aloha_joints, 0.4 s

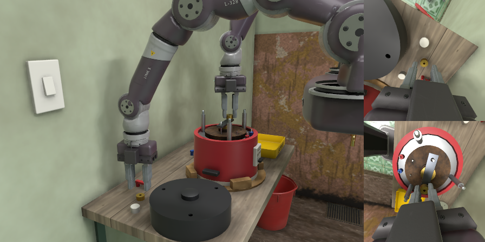R joints -27 21 30 101 0 28 -89, 382 -28 192, -1 0 -100, 90 44 -1, 21. L joints 10 57 28 64 0 30 96, 522 272 45, 1 0 -100, 96 28 1, 36. Torso joints 816. Base. Camera 59 804 402, 50 -83 -25, -86 -51 -3
[0.179, 1.002, 0.485, 1.110, 0.003, 0.531, 1.670, 0.39, -0.466, 0.364, 0.529, 1.767, -0.005, 0.486, -1.555, 0.23, 0.816, 0.000, 0.000, 0.000]

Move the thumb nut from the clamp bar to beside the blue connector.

[0.179, 1.004, 0.484, 1.108, 0.003, 0.532, 1.671, 0.39, -0.462, 0.363, 0.527, 1.763, 0.002, 0.495, -2.259, 0.00, 0.816, 0.000, 0.000, 0.000]
